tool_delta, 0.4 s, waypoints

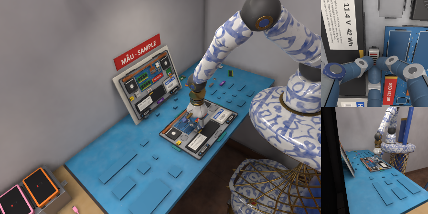R 87 740 666, 1 100 0, -32 0 95, 3, tips 0 -11 147, 8 6 147, -7 4 147. Base. Camera 775, -8 67 74, 99 12 0

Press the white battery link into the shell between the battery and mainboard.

R500500505500500500497t500506497i494495497m505497497 B500500500
